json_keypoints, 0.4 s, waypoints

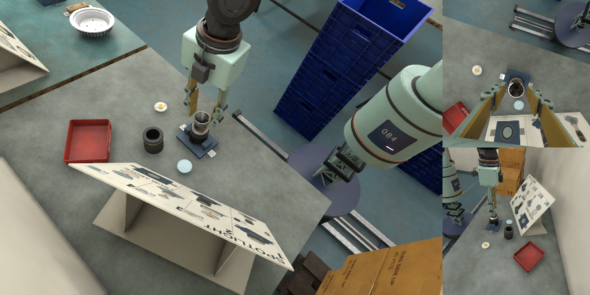R 704 -498 142, 0 0 -100, -16 99 0, 61. Base. Camera 1057 -246 678, -49 -23 -84, -66 73 19
{"arm": {"points": [704.1, -497.8, 262.3, 711.0, -537.5, 142.3, 697.9, -458.0, 142.3]}, "base": [0.0, 0.0, 0.000]}

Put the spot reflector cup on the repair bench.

{"arm": {"points": [704.2, -497.7, 262.2, 707.7, -517.7, 142.2, 701.2, -477.6, 142.2]}}
